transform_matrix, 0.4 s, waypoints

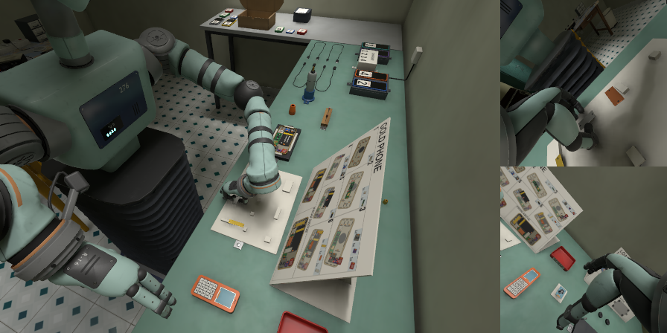R 437 -326 267, 0 0 -100, 100 0 0, 81, tips 13 -10 103, 18 89 104, 3 90 105. L 409 16 3, 0 0 -100, 100 1 0, 13, tips 15 -22 90, 14 -57 92, 5 -36 63. Base. Camera 627 -355 629, -27 62 -74, 93 38 -2
right matrix: 0.001 1.000 -0.002 0.437 1.000 -0.001 0.003 -0.326 0.003 -0.002 -1.000 0.267; gripper: 0.081; thumb: 0.013 -0.010 0.103; index: 0.018 0.089 0.104; middle: 0.003 0.090 0.105
left matrix: -0.008 1.000 0.001 0.409 1.000 0.008 0.004 0.016 0.004 0.001 -1.000 0.003; gripper: 0.013; thumb: 0.015 -0.022 0.090; index: 0.014 -0.057 0.092; middle: 0.005 -0.036 0.063
base: 0.000 0.000 0.000

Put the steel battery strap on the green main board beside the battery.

right matrix: 0.001 1.000 -0.001 0.437 1.000 -0.001 0.003 -0.326 0.003 -0.001 -1.000 0.267
left matrix: -0.002 1.000 0.003 0.409 1.000 0.002 0.007 0.016 0.007 0.003 -1.000 0.003; gripper: 0.004; thumb: 0.015 -0.027 0.090; index: 0.016 -0.049 0.092; middle: 0.004 -0.036 0.062
base: 0.000 0.001 0.001
